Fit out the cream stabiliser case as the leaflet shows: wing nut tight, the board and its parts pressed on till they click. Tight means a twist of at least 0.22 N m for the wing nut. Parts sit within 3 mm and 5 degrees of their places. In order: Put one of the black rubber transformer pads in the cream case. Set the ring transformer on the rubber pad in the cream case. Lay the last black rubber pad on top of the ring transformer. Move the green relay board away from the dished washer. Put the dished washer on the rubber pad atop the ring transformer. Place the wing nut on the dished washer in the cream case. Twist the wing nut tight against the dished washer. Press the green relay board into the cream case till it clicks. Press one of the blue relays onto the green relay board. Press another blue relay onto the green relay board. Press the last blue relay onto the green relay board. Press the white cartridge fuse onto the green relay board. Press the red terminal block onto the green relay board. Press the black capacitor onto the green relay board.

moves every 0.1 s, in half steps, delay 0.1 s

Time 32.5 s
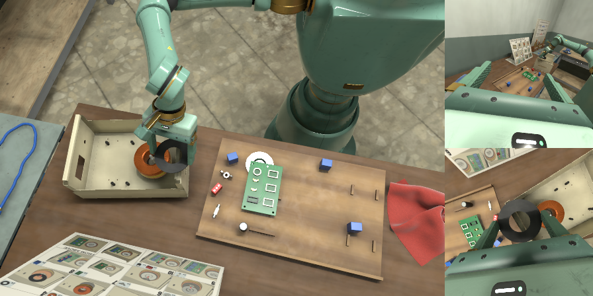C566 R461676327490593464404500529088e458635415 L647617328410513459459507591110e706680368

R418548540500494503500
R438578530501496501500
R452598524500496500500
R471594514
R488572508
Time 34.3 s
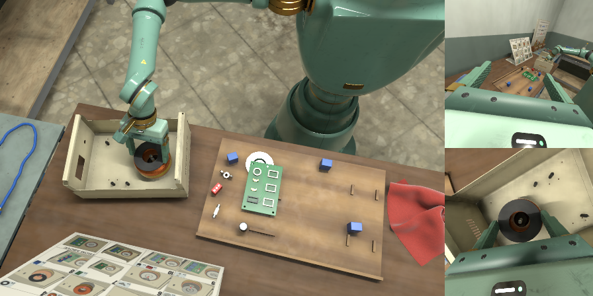C566 R443701336491593464403500524088e458639426 L647617328410513459459507591110e706680368

R500516503
R501514501
hold
hold
hold
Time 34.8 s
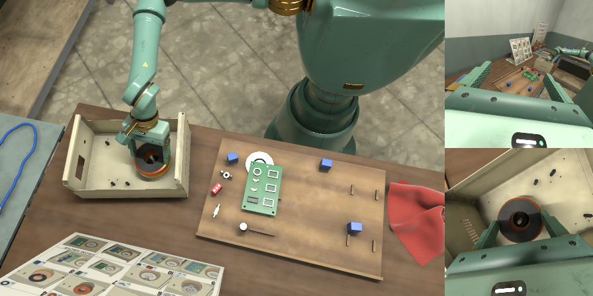C566 R443704336490593463403499524088e458639426 L647617328410513459459507591110e706680368

R499500501500500500514
R499500501500500500513
hold
hold
R501482501
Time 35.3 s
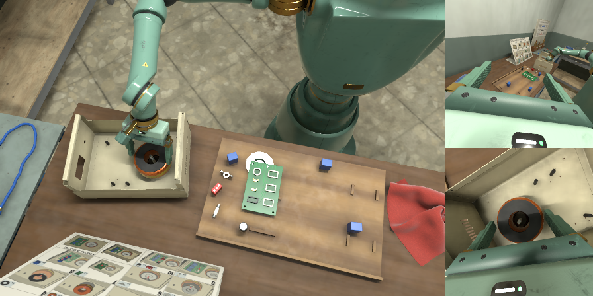C566 R443704336490593464403499524102e458639426 L647617328410513459459507591110e706680368

R503452500
R508420500501496501500
R520392496503490503500
R538388491506480503500
R559406486509468502500
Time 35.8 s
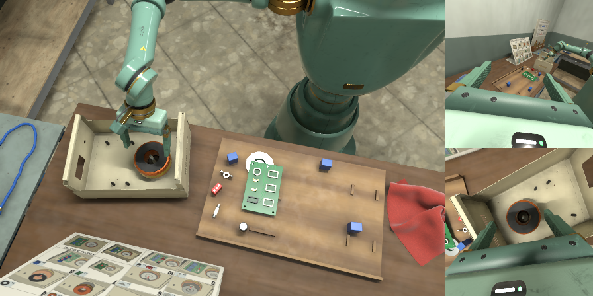C566 R446686336491593464402498520101e458638428 L647617328410513459459507591110e706680368

R587434479510452504494
R613464473512438505500
R630490469511428502494
R637506468510424501500
R639522469507424501494e506490427
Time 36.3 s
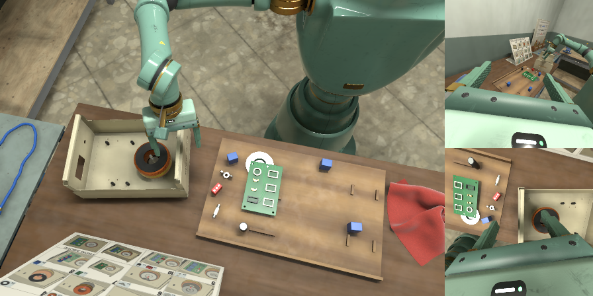C566 R472675329504596471405495470089e458636417 L647617328410513459459507591110e706680368

R636536469504426498500
R630548469501428496494
R626560471500430494500
R622564473497432494494
R622566473494432492500
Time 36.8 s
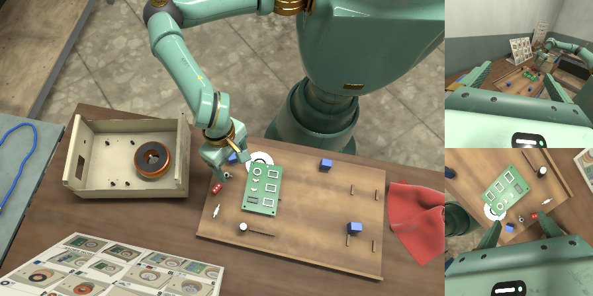C566 R505686321521596482442497418071e462636398 L647617328410513459459507591110e706680368

R608556476491440492494
R583544483493454493500
R550528489494472495494
R524512495
R506502500499498499494
